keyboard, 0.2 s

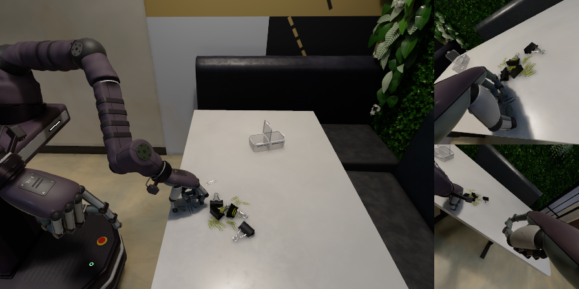R -274 417 322, 0 100 0, 100 0 -4, 0, tips 35 89 106, 29 118 141, 6 32 67, -9 29 61, -21 30 56. L -91 638 560, 9 99 -11, -94 5 -34, 8, tips 15 -24 121, 16 -60 123, 7 -35 80, -9 -32 70, -22 -32 63. Camera 634, -1 57 82, 100 1 0

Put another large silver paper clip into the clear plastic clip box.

-
